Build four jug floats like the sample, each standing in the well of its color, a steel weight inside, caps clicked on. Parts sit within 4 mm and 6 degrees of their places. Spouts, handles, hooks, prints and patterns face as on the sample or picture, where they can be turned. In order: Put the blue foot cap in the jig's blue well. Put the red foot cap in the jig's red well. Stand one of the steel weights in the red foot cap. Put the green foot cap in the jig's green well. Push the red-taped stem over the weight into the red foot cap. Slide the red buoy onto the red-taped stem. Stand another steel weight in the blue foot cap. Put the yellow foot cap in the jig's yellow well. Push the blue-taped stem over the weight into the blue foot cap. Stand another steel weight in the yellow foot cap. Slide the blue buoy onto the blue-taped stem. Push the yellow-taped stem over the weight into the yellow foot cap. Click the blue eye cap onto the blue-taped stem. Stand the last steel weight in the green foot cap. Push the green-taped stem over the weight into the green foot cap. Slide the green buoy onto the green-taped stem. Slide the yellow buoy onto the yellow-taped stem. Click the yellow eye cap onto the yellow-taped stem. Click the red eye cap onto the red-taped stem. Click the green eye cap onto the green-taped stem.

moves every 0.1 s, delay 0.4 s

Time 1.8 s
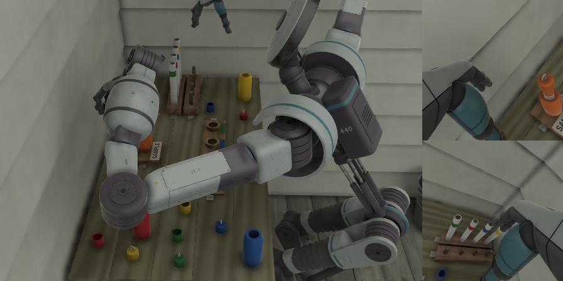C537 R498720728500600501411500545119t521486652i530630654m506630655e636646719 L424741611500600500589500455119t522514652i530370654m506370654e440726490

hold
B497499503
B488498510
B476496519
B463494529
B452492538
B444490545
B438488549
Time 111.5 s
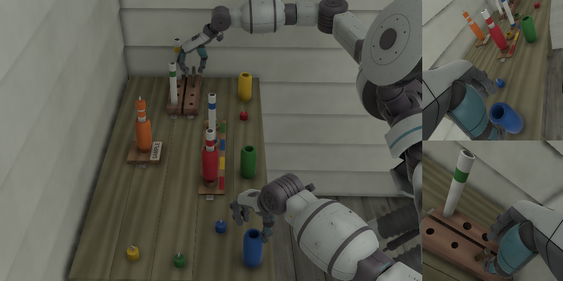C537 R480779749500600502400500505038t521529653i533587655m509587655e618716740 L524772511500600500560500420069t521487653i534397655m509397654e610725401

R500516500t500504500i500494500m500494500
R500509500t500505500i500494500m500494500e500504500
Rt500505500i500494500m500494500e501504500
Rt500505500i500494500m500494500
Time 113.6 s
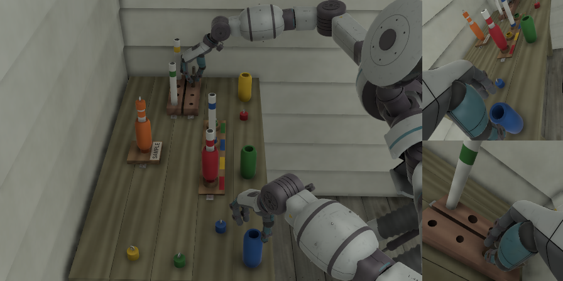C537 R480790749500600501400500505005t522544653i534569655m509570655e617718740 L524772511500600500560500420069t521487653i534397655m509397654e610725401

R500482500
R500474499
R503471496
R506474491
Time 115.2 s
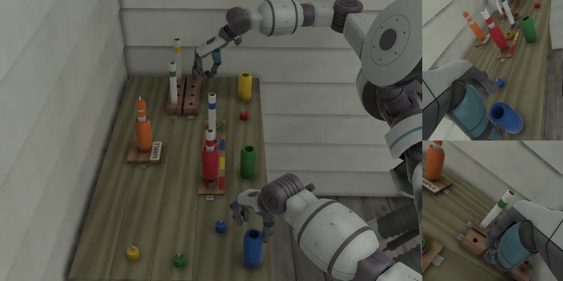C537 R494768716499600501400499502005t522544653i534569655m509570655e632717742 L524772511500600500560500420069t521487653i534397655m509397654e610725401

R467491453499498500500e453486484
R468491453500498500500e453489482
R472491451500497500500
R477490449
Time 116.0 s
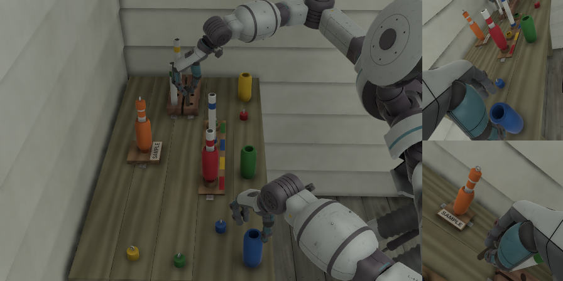C537 R473760675501600501400501496005t522544653i534569655m509570655e599707733 L524772511500600500560500420069t521487653i534397655m509397654e610725401

R534491457500498500500
R540495460499498500500
R541505463499498500500
R538517466500498500500
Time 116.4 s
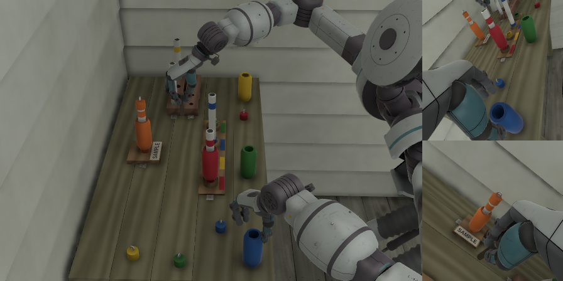C537 R471755653500600501400500493005t522544653i534569655m509570655e588702727 L524772511500600500560500420069t521487653i534397655m509397654e610725401

R531531472500498499500e495510499
R522542480
R513544488499499499500
R507536493
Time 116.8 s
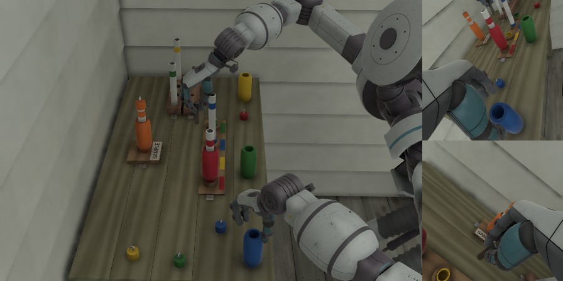C537 R485754635499600500400499491005t522544653i534569655m509570655e588700726 L524772511500600500560500420069t521487653i534397655m509397654e610725401

R503527497500499500500
R501520499e498510501
R501514500
R500506500
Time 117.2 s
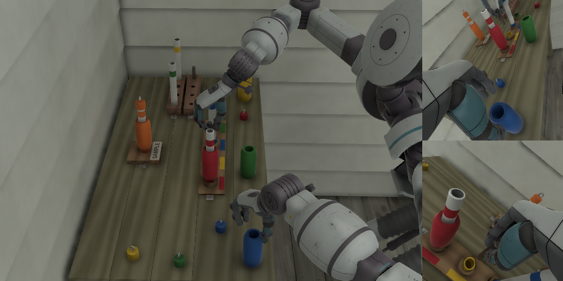C537 R495769626499600500401499489005t522544653i534569655m509570655e585704726 L524772511500600500560500420069t521487653i534397655m509397654e610725401

hold
R500499500
Rt502512497i498493498m499493497
R500500501
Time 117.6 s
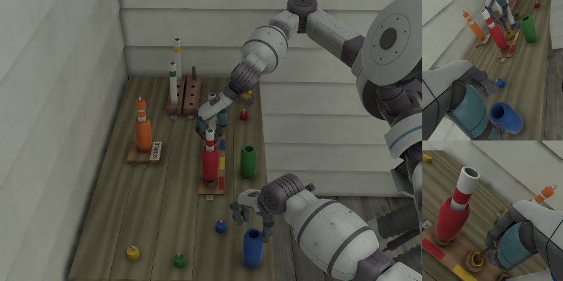C537 R496778625499600501401499488005t522544653i534569655m509570655e584708726 L524772511500600500560500420069t521487653i534397655m509397654e610725401

R500501501
R500505501
R500511500
R500516500
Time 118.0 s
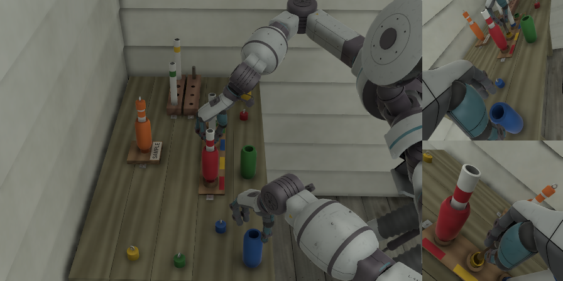C537 R496779625499600500401499488005t522544653i534569655m509570655e584708726 L524772511500600500560500420069t521487653i534397655m509397654e610725401

R500517500
R500515500
R500512500
R500507500
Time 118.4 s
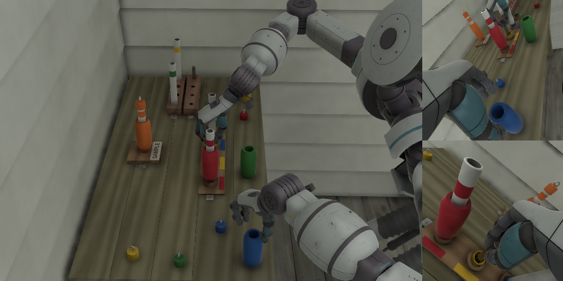C537 R496782625499600501401499488005t522544653i534569655m509569655e584709726 L524772511500600500560500420069t521487653i534397655m509397654e610725401

hold
R500501500
hold
hold
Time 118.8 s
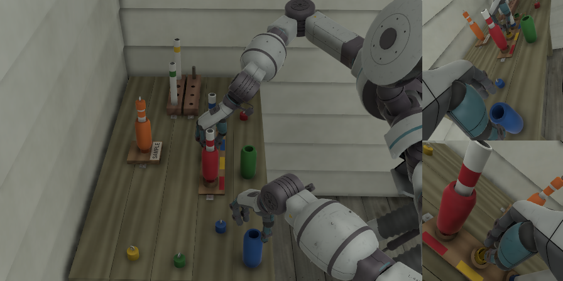C537 R496788625499600500401500488005t522544653i534569655m509569655e583711725 L524772511500600500560500420069t521487653i534397655m509397654e610725401

R500500501t501506498i499496498m500497498 L500505500t500495500i500504500m500503500
Rt500501500i500499500m500499500 L500510500t500493500i500505500m500505500
R500500500t500499500i500501500m500501500 L500517500i500505500
Ri500501500 L500521499t500496500i500505500m500505500
Rt500499500i500501500m500501500 L500521499t500497500i500505500m500505500
Ri500501500m500501500 L500516500t500497500i500505500m500505500
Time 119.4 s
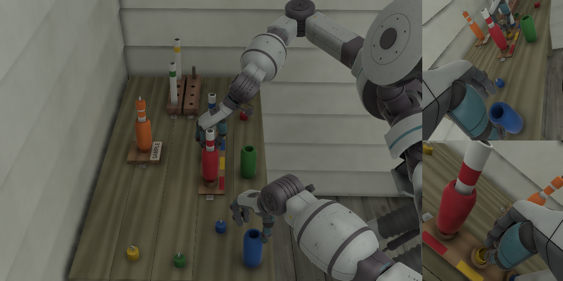C537 R496788625499600500401499488006t522543653i534569655m509570655e583711725 L524774511500600500560500420065t521485654i534399655m509398654e610725401

Rt500495500i500506500m500506500 L500509500t500501500i500505500m500505500
Rt500492499i500512499m500510499 Li500505500m500505500
Ri500514499m500512499 Li499500500m500505500
Rt500497500i499511499m500510499 Li500499500m500505500
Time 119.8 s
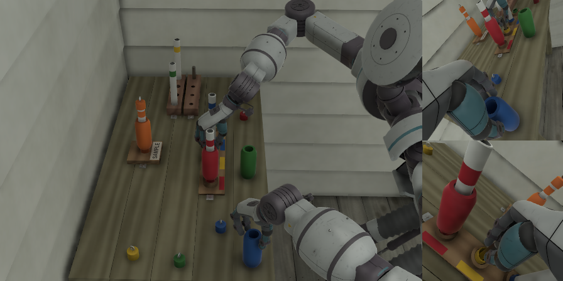C537 R496788625499600500401499488009t522542654i534571655m509571655e583711725 L524781510500600500560500420054t521479654i534406655m509405654e610726401

Ri499502500m500502500 Lt501494500i500502500m500501500
Ri500497501m500498501 Lt501488498i500506499m500502499
Ri500495501m500496501 Lt501484498i499508499m499504499
Lt501487498m499505498
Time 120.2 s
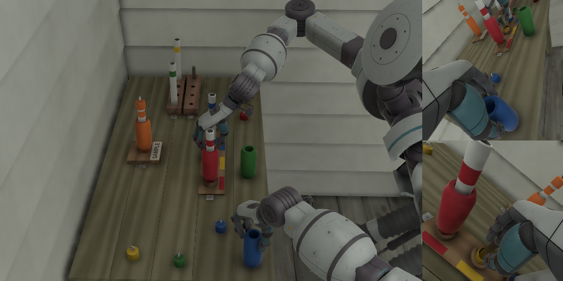C537 R496788625499600500401499488028t522535653i534583654m509582654e583711725 L524783511500600500560500420052t521481654i533409655m509410654e610727401

R500496500t500495500i500503500m500504500 Lt501486498i499508499m500507498
R500491500t500492500i500508500m500508500e501499500 L500499500m500507498
R500481500t500492500i500508500m500508500e502495501 L500496500
R500469500e505490502 L500492501
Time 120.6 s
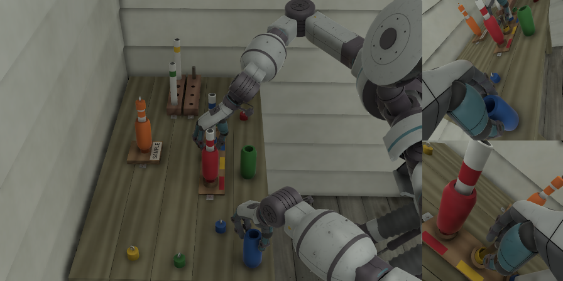C537 R496788625499600500401499488027t522535653i533582655m509582655e583711725 L524783511500600500560500420048t521478653i534409655m509410655e611727401

R500457501 L499486507
R500448502 L498479516
R501447506e509480502 L497477528500499500500e470502508
R500445510e512483504 L494475539500498500500e458503512
